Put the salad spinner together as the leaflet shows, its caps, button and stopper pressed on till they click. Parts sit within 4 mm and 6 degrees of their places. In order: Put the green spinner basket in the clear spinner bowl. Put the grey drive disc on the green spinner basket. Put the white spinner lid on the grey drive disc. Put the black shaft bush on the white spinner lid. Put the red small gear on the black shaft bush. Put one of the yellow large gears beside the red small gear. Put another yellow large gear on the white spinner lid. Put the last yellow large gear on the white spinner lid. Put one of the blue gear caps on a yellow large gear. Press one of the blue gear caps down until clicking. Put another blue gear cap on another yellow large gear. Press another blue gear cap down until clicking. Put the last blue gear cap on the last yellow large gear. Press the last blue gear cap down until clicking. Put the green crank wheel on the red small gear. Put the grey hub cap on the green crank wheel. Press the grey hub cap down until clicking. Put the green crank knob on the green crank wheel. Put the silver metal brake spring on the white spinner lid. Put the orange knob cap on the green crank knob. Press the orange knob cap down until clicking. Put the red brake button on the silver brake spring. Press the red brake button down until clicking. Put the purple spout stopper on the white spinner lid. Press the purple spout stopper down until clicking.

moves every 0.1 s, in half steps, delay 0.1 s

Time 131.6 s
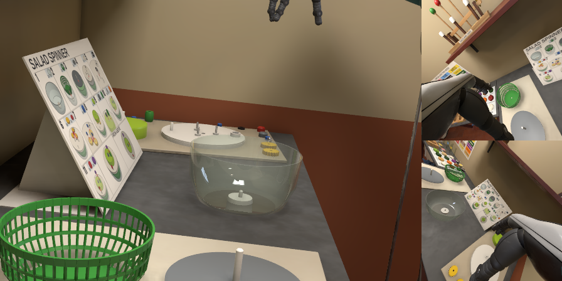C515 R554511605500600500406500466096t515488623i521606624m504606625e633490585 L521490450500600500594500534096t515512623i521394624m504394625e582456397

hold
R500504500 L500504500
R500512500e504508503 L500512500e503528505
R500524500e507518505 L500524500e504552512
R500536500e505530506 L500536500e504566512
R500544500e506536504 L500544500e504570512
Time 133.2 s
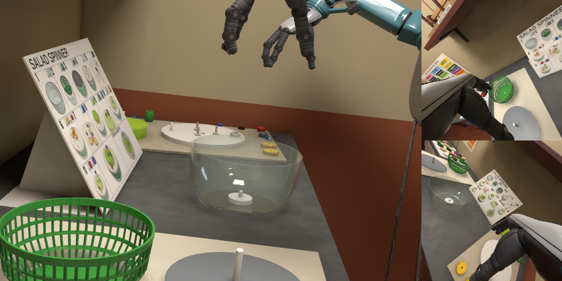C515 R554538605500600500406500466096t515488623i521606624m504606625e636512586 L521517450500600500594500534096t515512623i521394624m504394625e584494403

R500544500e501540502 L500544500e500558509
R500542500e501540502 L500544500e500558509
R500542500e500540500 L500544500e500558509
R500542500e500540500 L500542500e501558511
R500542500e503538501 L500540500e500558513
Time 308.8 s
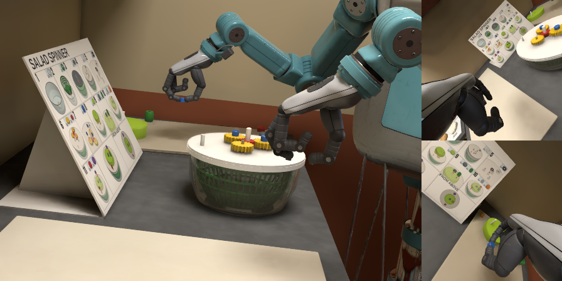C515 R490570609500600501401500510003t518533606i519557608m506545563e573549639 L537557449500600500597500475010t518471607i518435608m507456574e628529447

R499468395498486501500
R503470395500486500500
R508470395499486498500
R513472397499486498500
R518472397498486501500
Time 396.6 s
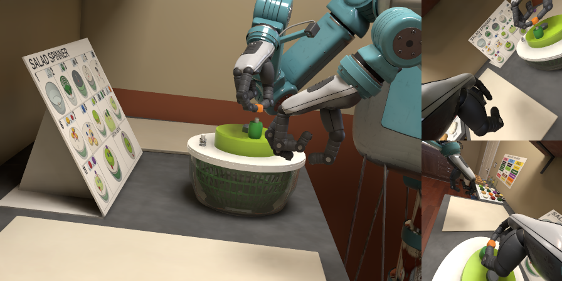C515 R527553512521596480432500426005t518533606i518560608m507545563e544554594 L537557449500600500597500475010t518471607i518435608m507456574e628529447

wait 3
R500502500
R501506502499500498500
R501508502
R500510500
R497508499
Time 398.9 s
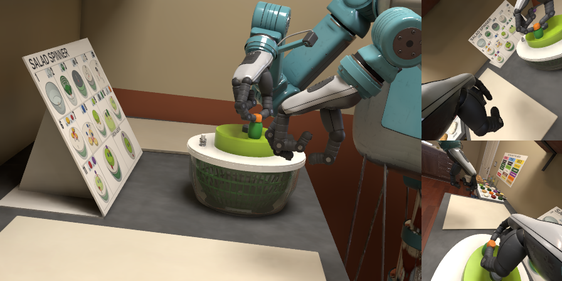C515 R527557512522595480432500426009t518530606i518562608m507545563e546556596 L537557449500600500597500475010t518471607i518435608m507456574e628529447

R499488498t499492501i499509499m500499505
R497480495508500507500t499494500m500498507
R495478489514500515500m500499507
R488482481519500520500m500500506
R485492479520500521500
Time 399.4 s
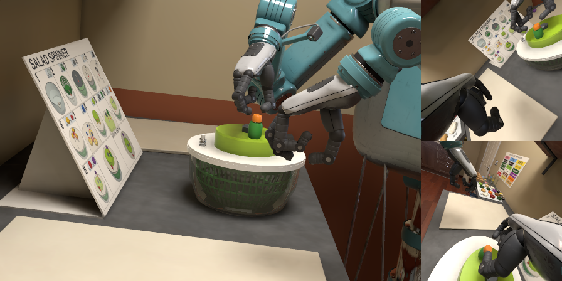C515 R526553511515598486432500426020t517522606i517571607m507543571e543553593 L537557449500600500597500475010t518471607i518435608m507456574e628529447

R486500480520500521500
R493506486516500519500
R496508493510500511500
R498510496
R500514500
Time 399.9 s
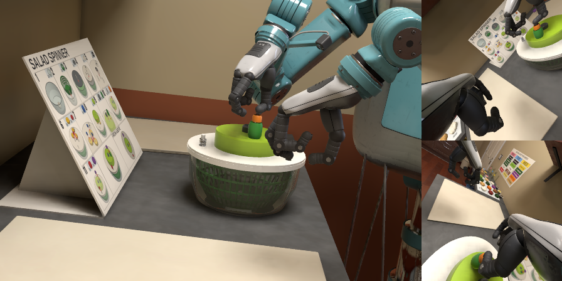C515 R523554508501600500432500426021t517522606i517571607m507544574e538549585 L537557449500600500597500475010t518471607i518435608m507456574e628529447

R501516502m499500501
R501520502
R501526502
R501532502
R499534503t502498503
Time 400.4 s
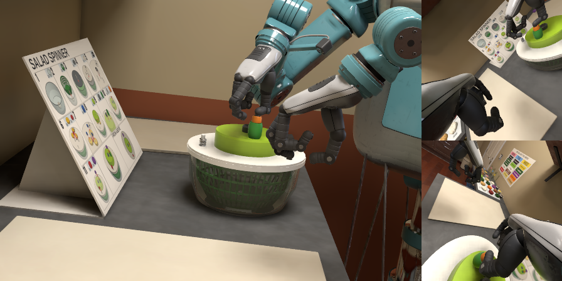C515 R523556508501600499432500426019t516524604i517571607m506544574e539550586 L537557449500600500597500475010t518471607i518435608m507456574e628529447

R498534501
R498534501
Rt503496505
hold
Rt503495506
Rt503494506
R497516499
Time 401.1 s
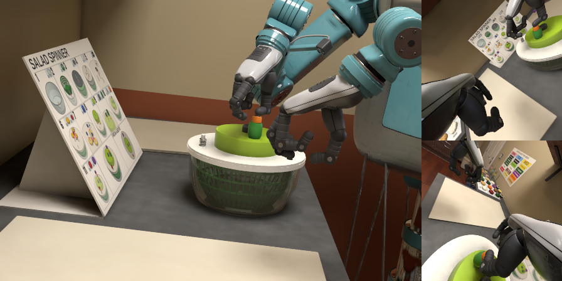C515 R524556508501600500432500426018t516525603i517571607m506544574e539550585 L537557449500600500597500475010t518471607i518435608m507456574e628530447

R496484497t504493507
R492462502498502501500t503493507
R487454513497508504500t501497503
R470466533499514503500t498502497
R446490558500516500500t498504496
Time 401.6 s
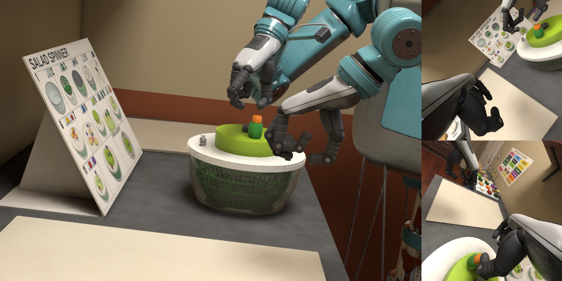C515 R522550509501600500431500428025t519518611i517571607m506544574e536547583 L537557448500600500597500475010t518471607i518435608m507456574e627530447

R430504575500514500500
R429510585500514500500
R435510589500516500500
R440512590500516500500
R442512594500516500500
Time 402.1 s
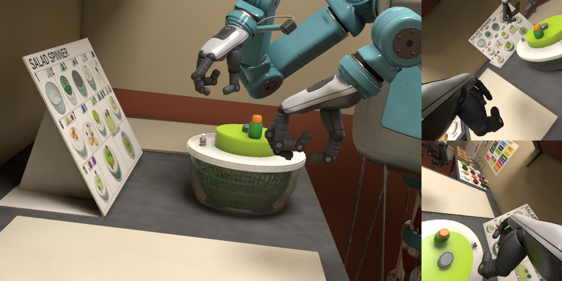C515 R507549525501600500422500437021t517521607i517571607m506544574e535546600 L537557449500600500597500475010t518471607i518435608m507456574e628529447

R446512597500518500500
R451512598501518502500
R455512598501518502500
R461514600500518500500
R467514604500518500500
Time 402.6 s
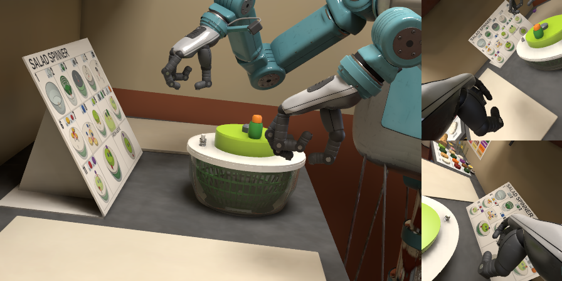C515 R492553553500600499413500451021t517522607i517571607m506544574e541543620 L537557449500600500597500475010t518471607i518435608m507456574e628529447

R472516606503518501500
R478516607503518501500
R485516608502518499500e553512534
R492516609500518500500
R500518607500520500500
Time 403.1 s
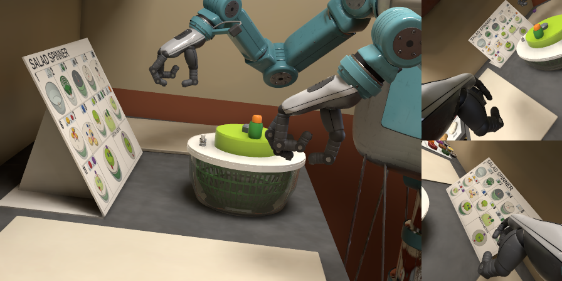C515 R485557581500600499406500465021t517522607i517571607m506544574e553544634 L537557449500600500597500475010t518471607i518435608m507456574e628529447

R507518608502520499500
R514518607502518499500
R520518606503518501500
R528520605503520501500
R535520601502520499500
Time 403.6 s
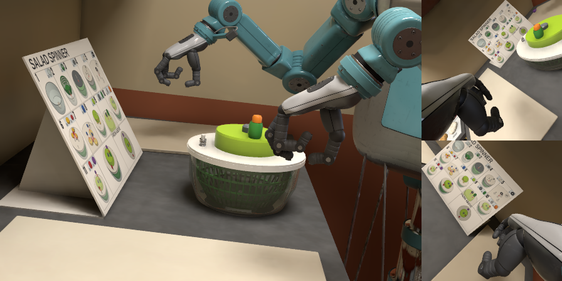C515 R488561609500600499402500481021t517522607i517571607m506544574e569548639 L537557449500600500597500475010t518471607i518435608m507456574e628529447

R542520597500518500500
R550520596500518500500
R557522592502518499500
R562522588502518499500
R564520584502518499500
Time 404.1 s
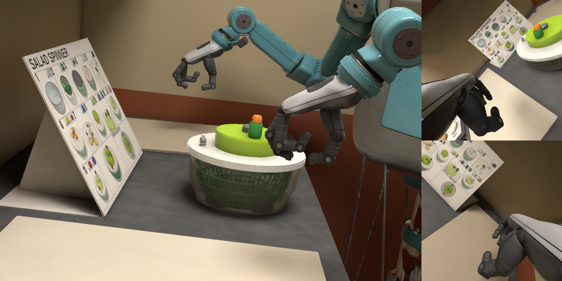C515 R498566632500600499400500497021t517522607i517571607m506544574e587550641 L537557449500600500597500475010t518471607i518435608m507456574e628529447

R570522581500518500500
R574522577500518500500
R579524572502518499500
R581524569502518499500
R584526565500516500500
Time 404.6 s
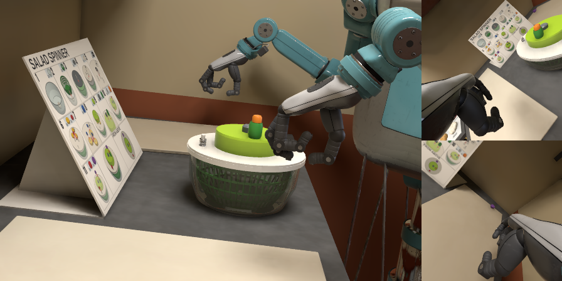C515 R516571653500600499401500513021t517522607i517571607m506544574e606551638 L537557449500600500597500475010t518471607i518435608m507456574e628529447

R587528562500516500500
R591530557500516500500
R588534550500516500500
R581536542502516499500e545500464
R563536531501514497500e529506465
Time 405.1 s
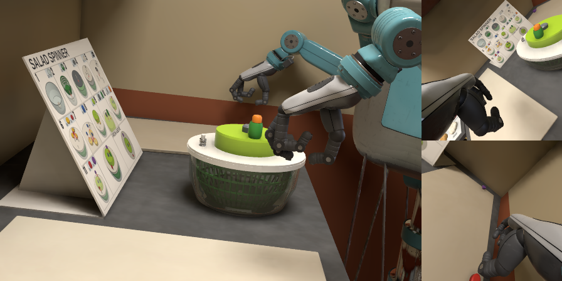C515 R541580671499600499404500529021t517522607i517571607m506544574e624549631 L537557449500600500597500475010t518471607i518435608m507456574e628529447

R541536520499514498500e517508471
R521526510500510500500
R508514503500506500500
hold
hold
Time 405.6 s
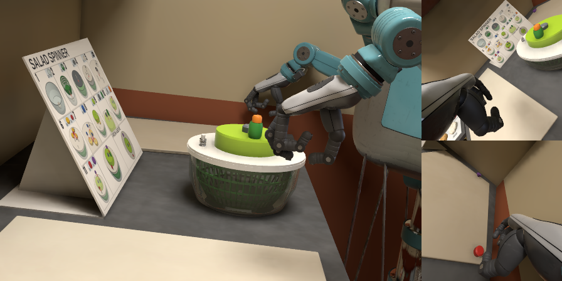C515 R551587676500600499408500538021t517522607i517571607m506544574e628550624 L537557449500600500597500475010t518471607i518435608m507456574e628529447

hold
hold
R500522500
R502544499
R502552499
R499546498502500499500
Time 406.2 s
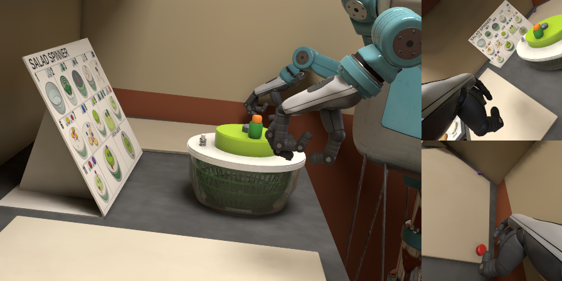C515 R551591676500600499408500538021t517522607i517571607m506544574e628552623 L537557449500600500597500475010t518471607i518435608m507456574e628529447

R500534500
R500524500e504500498
R500512500e505496502
hold
hold
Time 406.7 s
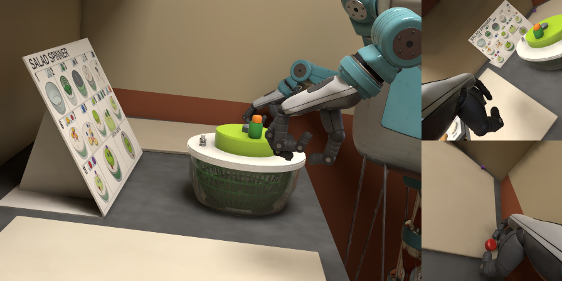C515 R551599675500600500408500538021t517522607i517571607m506544574e627553621 L537557449500600500597500475010t518471607i518435608m507456574e628529447

hold
Rt500502499i500498500
Rt500504500i500495501e504494504
Rt500504500
Rt500503500i500495500
Rt500503500i501494500
Ri501494500
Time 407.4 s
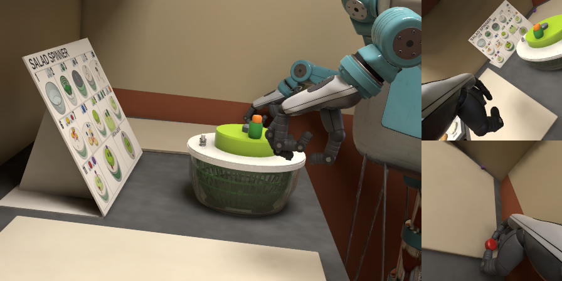C515 R551599675500600500408500538015t517526607i517567608m506544574e628552622 L537557449500600500597500475010t518471607i518435608m507456574e628529447

Rt501503500i501495500
Rt500499499i500499499
Rt500502499i500497498m500500498
Rt500504498i501495497m501500497
Re504494504
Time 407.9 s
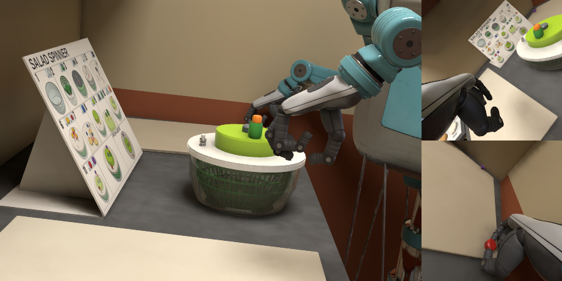C515 R551599676500600500408500538012t517526606i518563608m506543574e628552622 L537557449500600500597500475010t518471607i518435608m507456574e628529447

Rt501506498i501494498m500500497
Ri501493497m500500497e509490509
Rm500500497
Ri501493497m500500497
hold
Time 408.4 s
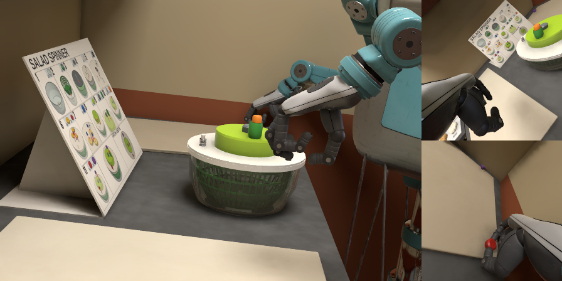C515 R551599676500600500408500538009t518529607i518563608m506544569e629550624 L537557449500600500597500475010t518471607i518435608m507456574e628529447

Rt500504498m500500497
hold
R496494497m500500497e505492506
R491484496e511482517
R479476488e510474529
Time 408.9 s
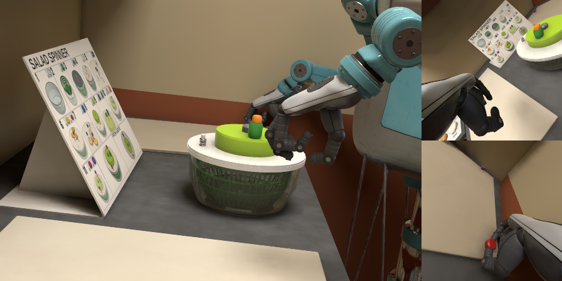C515 R550598675500600500408500538009t518529607i518563608m506544565e630550624 L537557449500600500597500475010t518471607i518435608m507456574e628529447

R463472476m500501499e504472534
R445470462500494500500e491480536
R428468446500484500500e472494534
R419468433500478500500e459502534
R419468427498476501500e454498538
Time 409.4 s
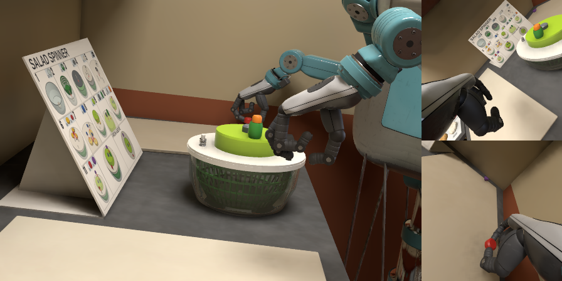C515 R537591666500600501405500532010t518529607i518563608m506545563e628545632 L537557449500600500597500475010t518471607i518435608m507456574e628529447

R422468425498474501500
R425468421500472500500
R429468417500472500500
R432470413500472500500
R436470412498470501500
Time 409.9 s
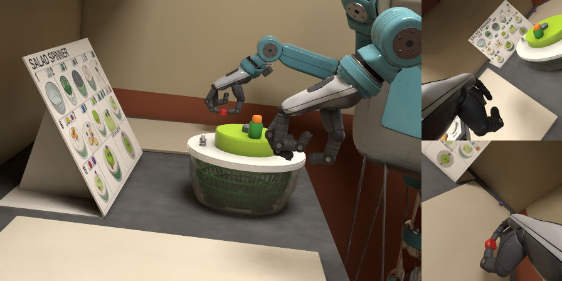C515 R519583648500600501401500511010t518529607i518563608m506545563e614545641 L537557449500600500597500475010t518471607i518435608m507456574e628529447

R440470407498470501500
R444470405498470501500
R447470403500470500500
R453472401500468500500
R458472398498468501500
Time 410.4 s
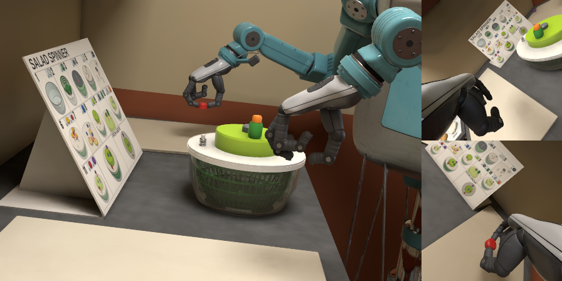C515 R503575621500600501402500481010t518529607i518563608m506545563e595546646 L537557449500600500597500475010t518471607i518435608m507456574e628529447

R462472398498468501500
R466472396500468500500
R471474394500468500500
R477474391498468501500
R481476391498468501500
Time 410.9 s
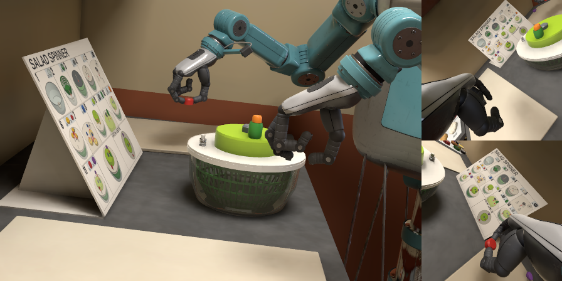C515 R494568593500600501411500454010t518529607i518563608m506545563e572543645 L537557449500600500597500475010t518471607i518435608m507456574e628529447

R487476390498468501500
R492478390498470501500
R498478389497470499500
R503480389497470499500
R508482386498468501500e434494439
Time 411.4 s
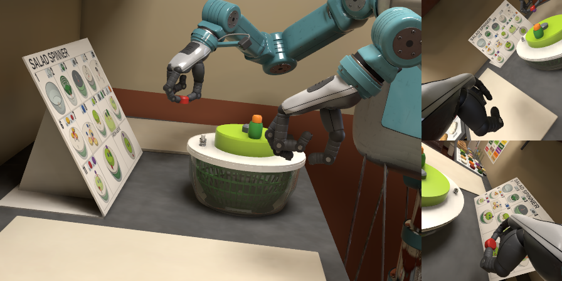C515 R491562568500600501425500433010t518529607i518563608m506545563e550537639 L537557449500600500597500475010t518471607i518435608m507456574e628529447

R514486386498470501500
R520488385497470499500
R527494388497470499500
R532498390498472501500
R533506401498472501500
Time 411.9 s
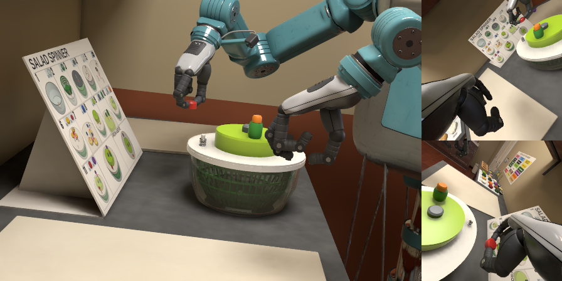C515 R496559536500600501448500414010t518529607i518563608m506545563e536537620 L537557449500600500597500475010t518471607i518435608m507456574e628529447

R531514419500472500500
R525520443500474500500
R517524467497476499500
R508520485497482499500
hold
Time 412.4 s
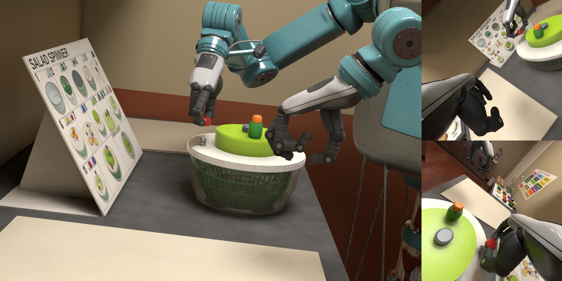C515 R503564520500600500469500405010t518529607i518563608m506545563e533541605 L537557449500600500597500475010t518471607i518435608m507456574e628529447

R500502500
R500500500500500500500
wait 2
R500502500
R500506500
R500508500
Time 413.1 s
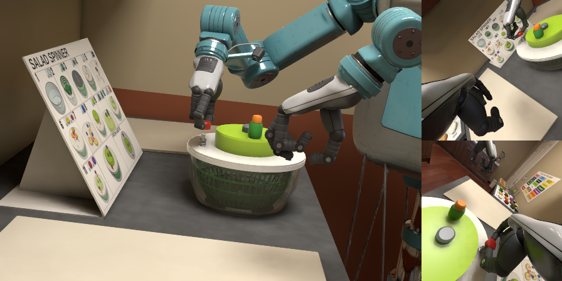C515 R503565519500600500471500404010t518529607i518563608m506545563e533541605 L537557449500600500597500475010t518471607i518435608m507456574e628529447

R498510501
R498510501
R500510500
R500508500t499504497
R500510500
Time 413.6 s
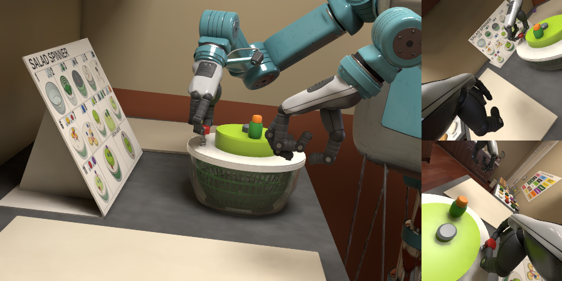C515 R503567519500600500471500404010t518529607i518563608m506545563e534542605 L537557449500600500597500475010t518471607i518435608m507456574e628529447

R500510500
R500510500
R500510500
R500500500
R499494498
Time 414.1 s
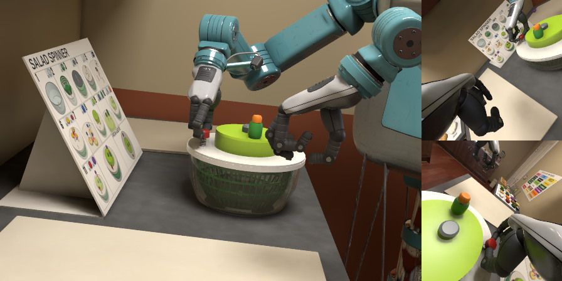C515 R503569520500600500471500404009t517529606i518563608m506545563e534543606 L537557449500600500597500475010t518471607i518435608m507456574e628529447

hold
hold
hold
hold
R500494500
R500488500
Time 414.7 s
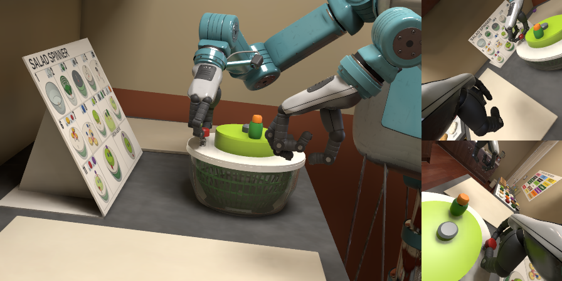C515 R503568519500600500471500404009t517530606i518563608m506545563e534543606 L537557449500600500597500475010t518471607i518435608m507456574e628529447

R500486500
R500488500
R500492500
hold
hold
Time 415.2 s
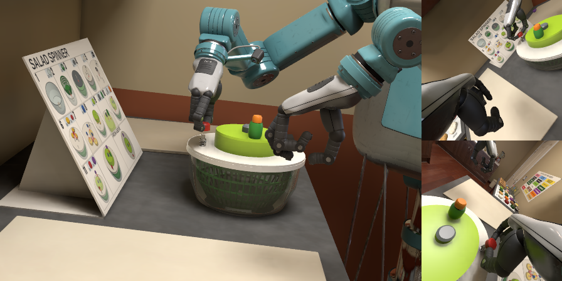C515 R503565519500600500471500404009t517530606i518563608m506545563e533542605 L537557449500600500597500475010t518471607i518435608m507456574e628529447

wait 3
R500504500
R500506500
R500506500
R500506500
R500508500
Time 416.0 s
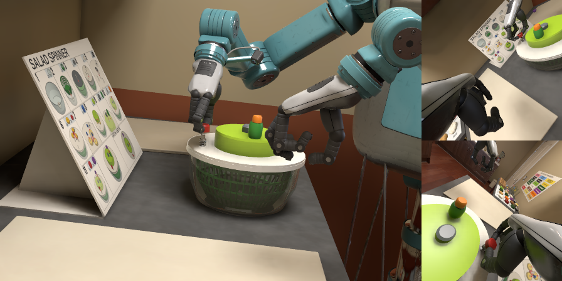C515 R503566519500600500471500404009t517530606i518563608m506545563e533542605 L537557449500600500597500475010t518471607i518435608m507456574e628529447

R500510500
R500510500
R500510500
R500510500
R500510500
